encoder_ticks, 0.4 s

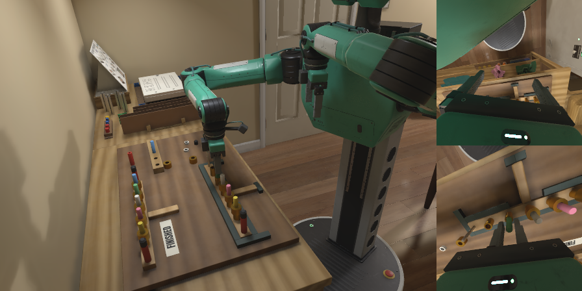R joints 81 48 -82 116 -96 93 -82, 514 -204 109, 1 0 -100, 51 86 0, 23. L joints 113 7 -76 129 119 -88 82, 247 -37 294, -1 0 -100, 67 74 -1, 110. Torso joints 624. Base. Camera 1006 483 678, -51 -70 -50, -78 62 -8
2965,2597,1110,3369,956,3108,1115,23,3336,2132,1183,3512,3396,1049,2978,110,624,0,0,2048

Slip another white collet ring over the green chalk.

2979,2597,1120,3371,973,3122,1117,23,3336,2132,1183,3512,3396,1049,2978,110,624,0,0,2048
